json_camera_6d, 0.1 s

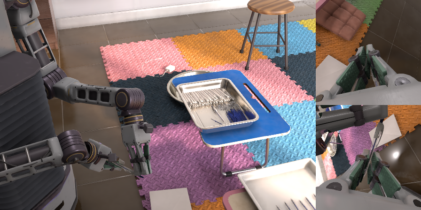R -143 192 1228, 43 32 84, -44 89 -12, 8. L -49 207 1181, 19 98 -9, -56 3 -83, 5. Camera 1252, -3 -83 -56
{"right": {"position": [-0.143, 0.192, 1.228], "rotation": [0.788, 0.321, -0.525, -0.441, 0.890, -0.117], "gripper": 0.008}, "left": {"position": [-0.049, 0.207, 1.181], "rotation": [0.807, -0.201, -0.555, -0.560, 0.034, -0.828], "gripper": 0.005}}

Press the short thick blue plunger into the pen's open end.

{"right": {"position": [-0.143, 0.193, 1.228], "rotation": [0.787, 0.323, -0.526, -0.443, 0.889, -0.117], "gripper": 0.000}, "left": {"position": [-0.052, 0.206, 1.183], "rotation": [0.808, -0.199, -0.555, -0.560, 0.034, -0.828], "gripper": 0.000}}
